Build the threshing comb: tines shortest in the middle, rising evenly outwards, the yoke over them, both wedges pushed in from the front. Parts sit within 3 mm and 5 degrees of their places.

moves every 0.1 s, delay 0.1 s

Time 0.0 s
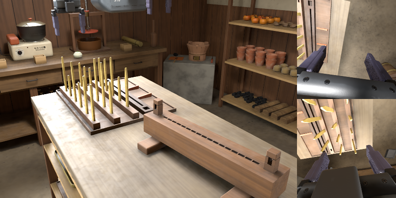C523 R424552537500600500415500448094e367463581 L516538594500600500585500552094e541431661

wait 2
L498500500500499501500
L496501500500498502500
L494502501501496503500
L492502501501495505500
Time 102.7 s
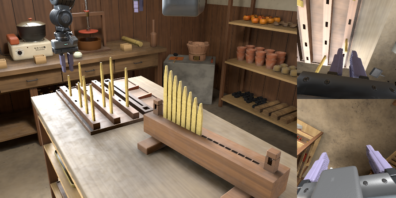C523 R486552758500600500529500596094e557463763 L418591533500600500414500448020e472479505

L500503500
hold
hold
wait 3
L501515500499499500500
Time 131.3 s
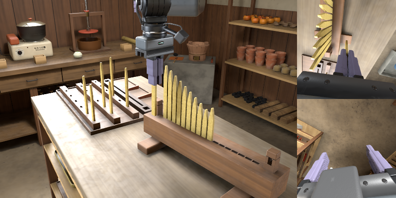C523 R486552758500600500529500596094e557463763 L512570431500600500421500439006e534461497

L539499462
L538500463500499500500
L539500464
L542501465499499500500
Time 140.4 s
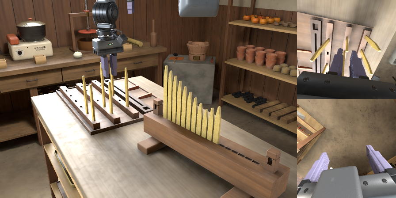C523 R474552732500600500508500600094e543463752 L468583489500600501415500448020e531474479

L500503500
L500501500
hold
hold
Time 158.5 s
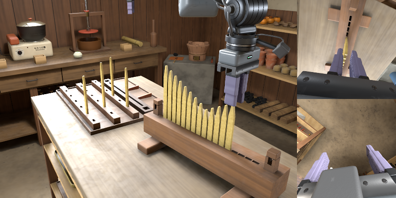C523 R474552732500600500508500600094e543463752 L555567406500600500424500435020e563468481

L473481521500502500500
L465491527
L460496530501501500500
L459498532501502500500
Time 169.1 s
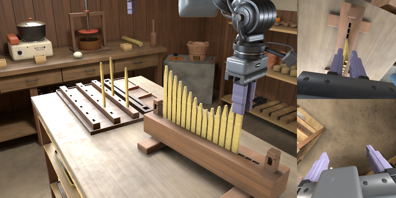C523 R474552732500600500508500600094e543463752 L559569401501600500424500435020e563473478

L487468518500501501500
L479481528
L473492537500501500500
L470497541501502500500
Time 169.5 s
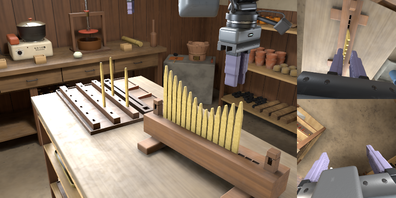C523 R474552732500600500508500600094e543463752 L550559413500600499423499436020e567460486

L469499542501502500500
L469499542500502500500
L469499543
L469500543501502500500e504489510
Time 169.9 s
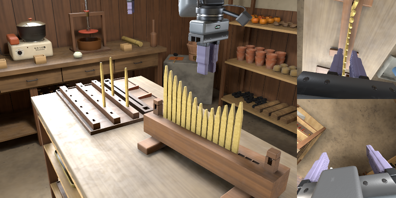C523 R474552732500600500508500600094e543463752 L536558432500600499421500438020e572454492

L469500542
L469499542501502500500
L469500542
L468501542500502500500
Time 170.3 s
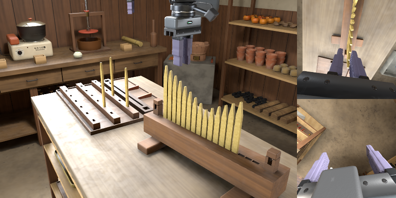C523 R474552732500600500508500600094e543463752 L524558448501600500420500441020e573451494

L469503542500502500500
L469505542501502500500
L469507542501502501500
L469509542
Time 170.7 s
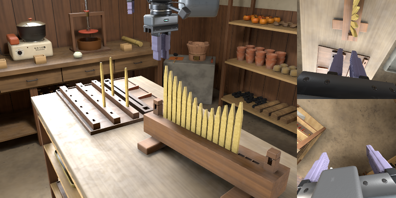C523 R474552732500600500508500600094e543463752 L510560467501600500418500443020e569452492

L470510542500502500500
L470510541
L469510541501502500500
L470510541501502500500
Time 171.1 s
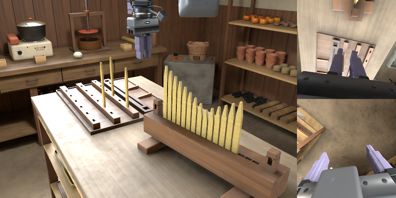C523 R474552732500600500508500600094e543463752 L496564485500600499416500445020e559458486

L471513540500502500500
L474517536
L482521524
L490521513501501500500
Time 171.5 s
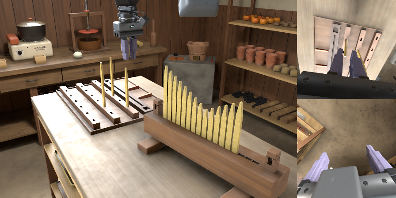C523 R474552732500600500508500600094e543463752 L484571502500600500415500447020e544469479

L496514505
hold
L499501500
hold
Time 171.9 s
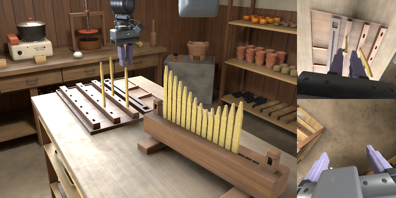C523 R474552732500600500508500600094e543463752 L482576504501600500415501448020e542472478

L500500500
hold
hold
hold
L501515501
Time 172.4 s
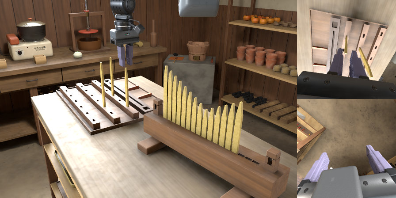C523 R474552732500600500508500600094e543463752 L482576504501600500415501448020e542472478

L501529502499500501493
L501531501
L500525500
L500514500
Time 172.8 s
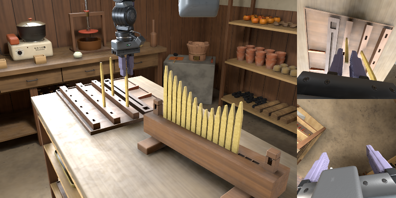C523 R474552732500600500508500600094e543463752 L482589504500600500415500448018e538481475

hold
hold
L500499500500500500487
L500500500
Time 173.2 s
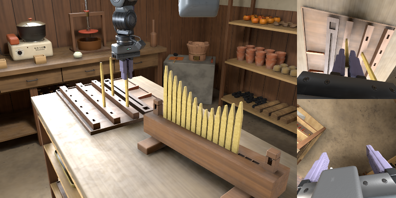C523 R474552732500600500508500600094e543463752 L482589504500600499415499448006e538481475

hold
hold
L500498500
L500488500
L500477500e506480505
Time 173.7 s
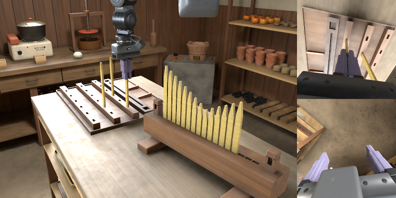C523 R474552732500600500508500600094e543463752 L482588504500600500415500448006e539480475

L501465500e510472508
L503459500e516469510
L514469498
L526482495501499499500
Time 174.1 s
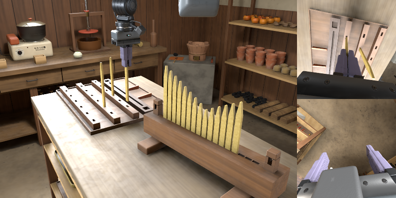C523 R474552732500600500508500600094e543463752 L484573504499600499415499448006e546467480

L535491486
L540496475500498500500
L539497467
L535497461500499500500
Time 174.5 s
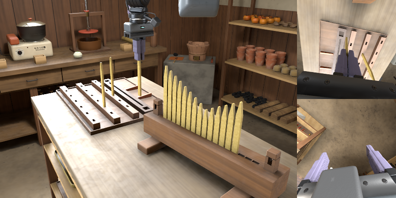C523 R474552732500600500508500600094e543463752 L500569496500600500416500446006e563457487

L532496457500498500500
L532496457
L532497457499499499500
L532497458499498500500
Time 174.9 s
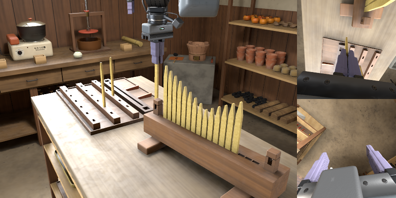C523 R474552732500600500508500600094e543463752 L516567475500600500417500444006e574452494

L532497458500498500500
L533497457
L532496457499498500500
L532496458
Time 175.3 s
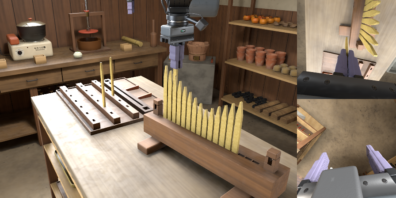C523 R474552732500600500508500600094e543463752 L531566456500600500419500442006e578451497

L532497458500499500500
L532497458500498499500
L532497458
L532497458499499500500
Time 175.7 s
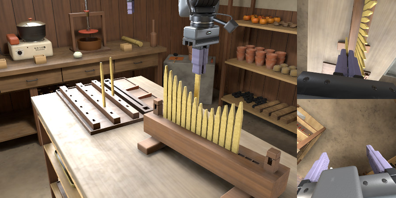C523 R474552732500600500508500600094e543463752 L544565440500600500420500440006e577453495

L532497457499498500500
L532497457500498500500
L532496458500498500500
L532496458
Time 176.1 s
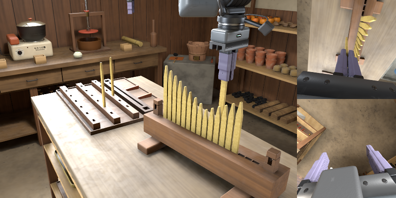C523 R474552732500600500508500600094e543463752 L559563421500600501422500438006e573458489

L528497459499499500500
L521498461499499500500
L503498467499498499500
L486500474
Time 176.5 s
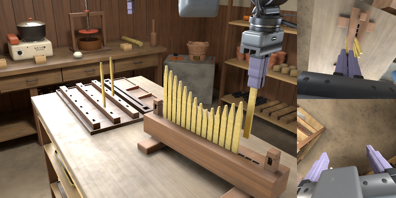C523 R474552732500600500508500600094e543463752 L569562402500600500423500436006e566469481

L482507484
L487512491
L493509496
L497504499
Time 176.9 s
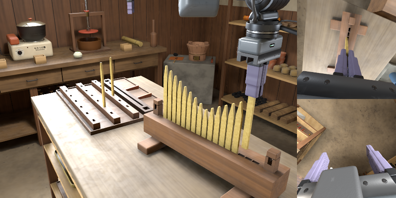C523 R474552732500600500508500600094e543463752 L563565397500600500423500436006e561475477

hold
hold
hold
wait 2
L500503500500499500500
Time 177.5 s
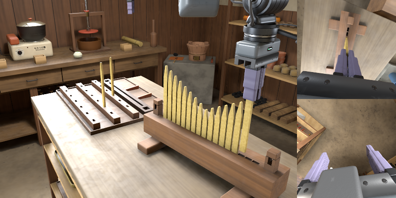C523 R474552732500600500508500600094e543463752 L563566397500600500423500436006e561475477

L499505500
L499506501
L500506500
L500506500
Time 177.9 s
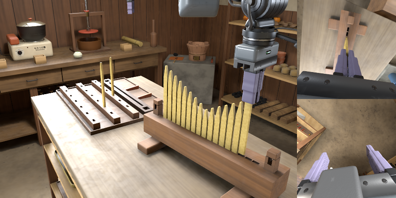C523 R474552732500600500508500600094e543463752 L563568397500600500424500435006e561476477

L500506500
L500504500
L500502500
hold
